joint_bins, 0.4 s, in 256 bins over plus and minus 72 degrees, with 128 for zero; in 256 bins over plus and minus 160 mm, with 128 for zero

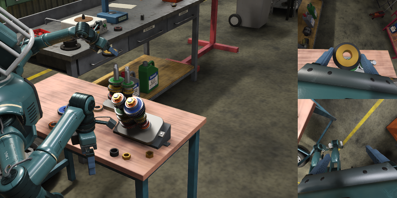R joints 107 89 -80 132 -70 110 -133, 279 -348 224, -1 0 -100, 0 -100 0, 110. L joints 100 71 -80 105 -120 84 57, 545 427 289, 65 30 -70, 42 -91 0, 82. Torso joints 339. Base. Camera 150 -1395 985, 27 84 -46, 95 -32 -2

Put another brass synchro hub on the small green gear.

128 128 128 128 128 128 128 255 127 99 124 116 115 154 164 167 128 128 128 128
